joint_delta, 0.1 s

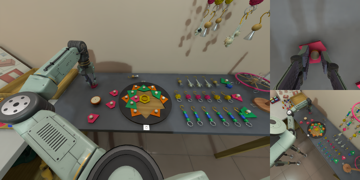R joints -54 101 83 75 -98 -99 -17, 804 165 36, 0 0 -100, -8 -100 0, 25. Torso joints 608. Base. Head -13 45. Camera 236 -19 462, 69 -16 -70, -23 -97 0

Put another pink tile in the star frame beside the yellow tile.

R498499510505497511499500 B500500500
